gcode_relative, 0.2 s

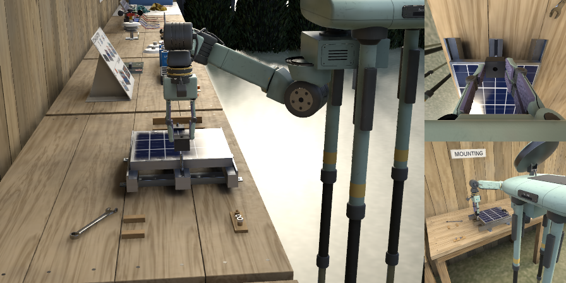R 603 204 158, 0 0 -100, 100 1 0, 39. Base. Camera 653 1662 599, -8 -95 -31, -100 9 -1

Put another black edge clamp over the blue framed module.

G91 G1 X0.0 Y-0.1 Z-1.4 A0.0 B0.0 C0.0 S0.0
